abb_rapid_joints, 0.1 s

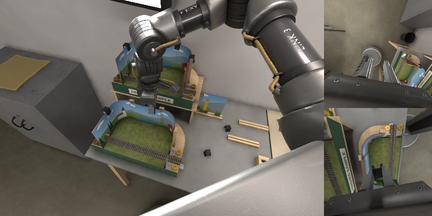R joints 106 15 -113 106 -68 10 116, 490 -118 287, 0 0 -100, -90 44 0, 23. L joints 164 59 -135 136 -84 39 -150, 330 401 497, 0 0 -100, 82 -57 0, 31. Torso joints 929. Base. Head -20 52. Camera 121 -25 768, 58 -21 -79, -34 -94 0
T_ROB_R: MoveAbsJ [105.8,15.3,-113.2,106.3,-67.7,9.7,116.2], vmax, fine, tool0;
T_ROB_R: g_MoveTo 22.5;
T_ROB_L: MoveAbsJ [164.0,58.7,-134.5,135.6,-83.6,39.0,-150.3], vmax, fine, tool0;
T_ROB_L: g_MoveTo 31.4;
Set_torso [929.5];
Set_base [0.0,0.0,0.0];
Set_head [-20.0,52.0];

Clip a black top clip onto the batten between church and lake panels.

T_ROB_R: MoveAbsJ [102.6,6.5,-112.8,92.7,-68.2,11.8,117.3], vmax, fine, tool0;
T_ROB_R: g_MoveTo 0.0;
T_ROB_L: MoveAbsJ [163.9,58.7,-134.5,135.5,-83.6,39.0,-150.3], vmax, fine, tool0;
Set_base [-0.1,0.0,0.0];
